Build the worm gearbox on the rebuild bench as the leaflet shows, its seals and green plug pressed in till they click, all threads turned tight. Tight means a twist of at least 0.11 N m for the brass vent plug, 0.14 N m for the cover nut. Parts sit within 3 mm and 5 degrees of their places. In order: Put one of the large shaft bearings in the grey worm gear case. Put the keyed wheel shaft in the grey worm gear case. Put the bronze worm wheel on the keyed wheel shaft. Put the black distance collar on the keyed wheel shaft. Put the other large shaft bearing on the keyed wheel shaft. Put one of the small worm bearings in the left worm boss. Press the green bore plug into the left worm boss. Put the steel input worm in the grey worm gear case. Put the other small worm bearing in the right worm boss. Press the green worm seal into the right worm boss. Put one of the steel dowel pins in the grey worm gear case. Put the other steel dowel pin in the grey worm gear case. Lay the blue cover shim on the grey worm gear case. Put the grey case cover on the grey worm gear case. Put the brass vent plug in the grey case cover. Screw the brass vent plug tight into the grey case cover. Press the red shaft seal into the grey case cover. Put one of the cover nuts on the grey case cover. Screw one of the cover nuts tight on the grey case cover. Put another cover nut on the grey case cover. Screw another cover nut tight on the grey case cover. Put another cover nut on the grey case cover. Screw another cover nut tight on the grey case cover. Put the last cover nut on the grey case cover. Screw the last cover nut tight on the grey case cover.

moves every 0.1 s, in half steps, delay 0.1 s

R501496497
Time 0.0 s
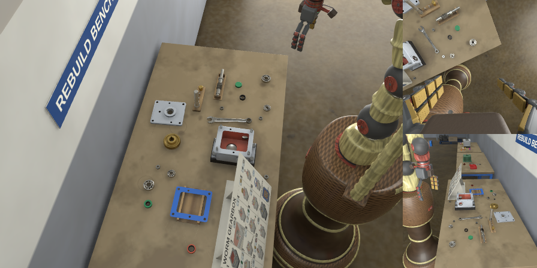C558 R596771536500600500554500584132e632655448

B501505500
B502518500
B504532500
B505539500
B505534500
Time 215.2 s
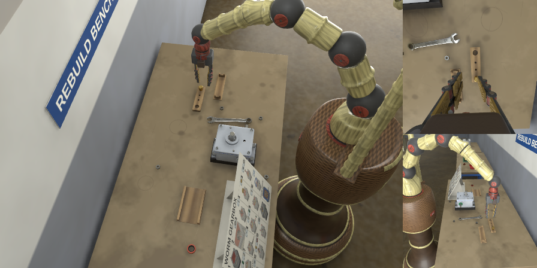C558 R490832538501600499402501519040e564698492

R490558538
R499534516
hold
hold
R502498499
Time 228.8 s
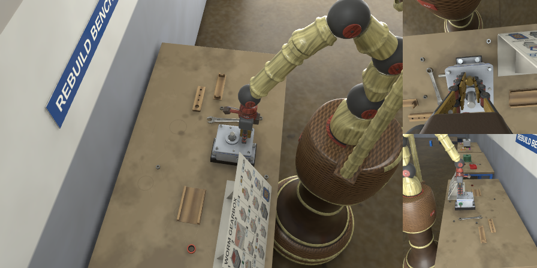C558 R532824451501600500478500402019e595669449

hold
R504490498499546503500
R504490498501592502500
R504488498500610500500
R504488498498614501500
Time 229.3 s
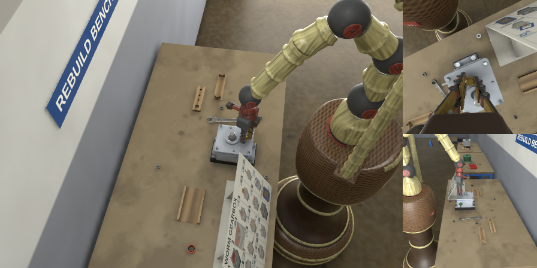C558 R532824450500600501439501421019e595669449

R504488500498614501500
R504488498498614501500
R504490498498614501500
R504490498498614501500
R504488498498612501500
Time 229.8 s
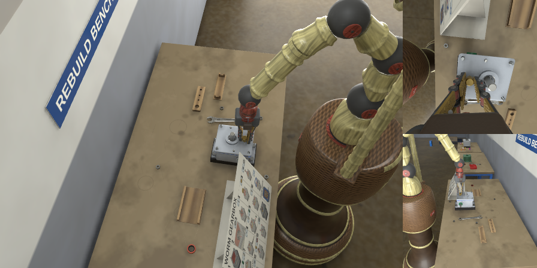C558 R532824450500600501401500514019e595669448

R504488498498612501500
R504488498498614501500
R504488498498614501500
R504488498498614501500
R504488498500614500500
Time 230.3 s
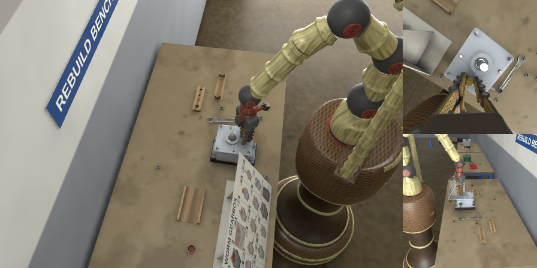C558 R532824451500600500463500593019e595669449

R504488498500614500500
R502488499498614501500
R502488499498614501500
R502488499498612501500
R502490499498612501500
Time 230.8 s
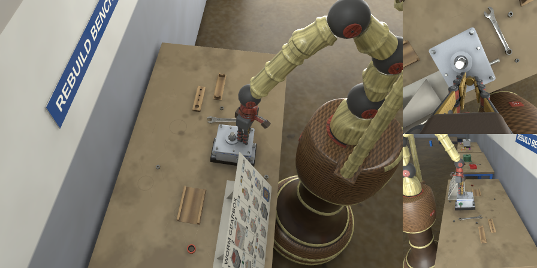C558 R532824451500600501563499578019e594669449

R502490499498614501500
R502490499498614501500
R502490499498614501500
R502490499499614503500
R502490499499614503500
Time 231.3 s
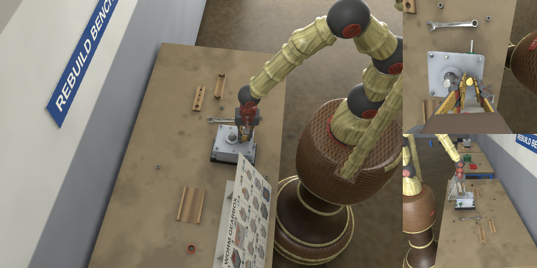C558 R532824451501600500599499484019e594669449

R502488499499612503500
R502488499498612501500
R502488499498614501500
R503490501500608500500
R504490500500566500500
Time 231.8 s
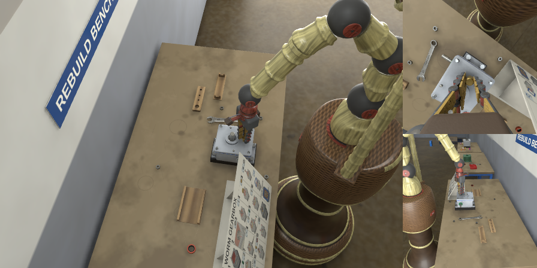C558 R532824451500600500535500406019e594669449

R504490498500524500500
hold
hold
R504490500498500501510
R503490501500500500509
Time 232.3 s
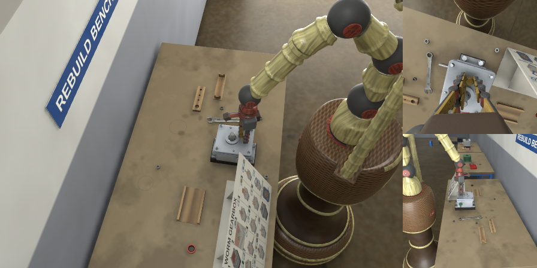C558 R532824450500600500516500401019e594669449

hold
hold
hold
hold
R503498501500492500500
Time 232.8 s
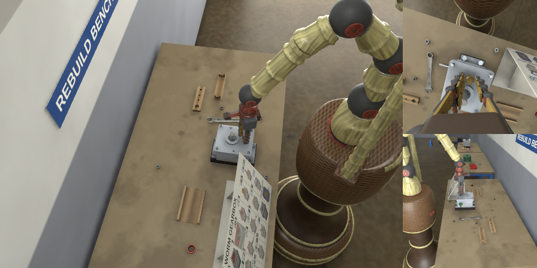C558 R533823450500600500516500401028e595668449

R502498499500452500500
R502498499500410500500
R503498501500392500500
R503496501500388500500
R504496500500388500500
